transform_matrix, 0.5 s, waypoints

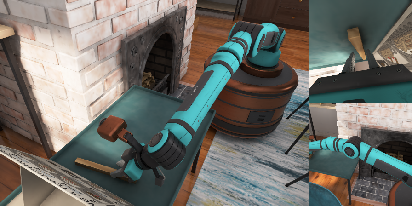R -25 -1157 483, -65 -27 -71, 38 -92 0, 34. Base. Camera 341 -1430 1100, -50 62 -60, 76 65 3
matrix: 0.654 0.384 -0.652 -0.025 0.272 -0.923 -0.271 -1.157 -0.706 0.000 -0.709 0.483; gripper: 0.034
base: 0.000 0.000 0.000

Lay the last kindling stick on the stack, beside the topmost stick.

matrix: 0.655 0.384 -0.651 -0.025 0.271 -0.923 -0.272 -1.157 -0.706 0.002 -0.709 0.470
